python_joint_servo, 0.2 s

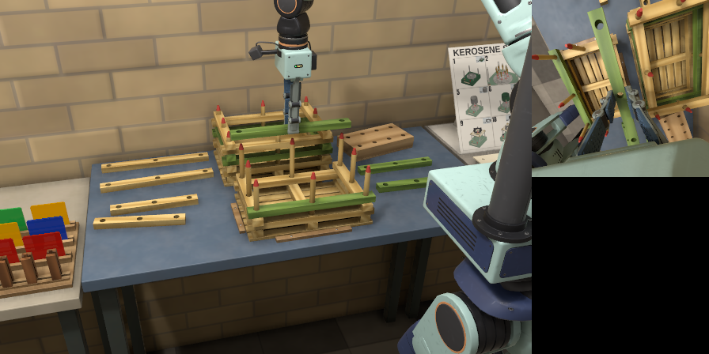R joints -20 38 22 92 -17 53 -41, 462 316 196, 0 0 -100, 100 -1 0, 23. Torso joints 399. Base. Camera -641 627 726, 84 -19 -51, -22 -97 -1
arm.servo_j([-0.354, 0.659, 0.390, 1.613, -0.294, 0.925, -0.715])
arm.gripper.move(0.023)
torso.move(0.399)
base.move(0.000, 0.000, 0.000)

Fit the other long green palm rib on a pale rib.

arm.servo_j([-0.349, 0.666, 0.384, 1.620, -0.302, 0.911, -0.719])
arm.gripper.move(0.000)
